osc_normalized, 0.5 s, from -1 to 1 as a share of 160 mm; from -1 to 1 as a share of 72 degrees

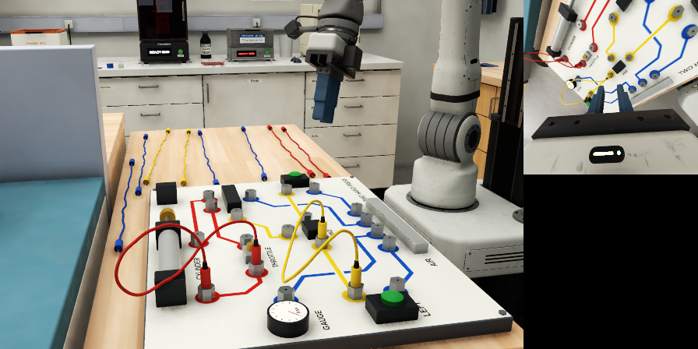R 438 244 224, 22 26 -94, -63 -70 -34, 22. Base. Camera 701 1074 402, -18 -93 -31, -98 19 0

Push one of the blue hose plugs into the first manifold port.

[0.057, -0.692, -0.251, 0.147, 0.146, -0.141, 0.59, 0.000, 0.000, 0.000]
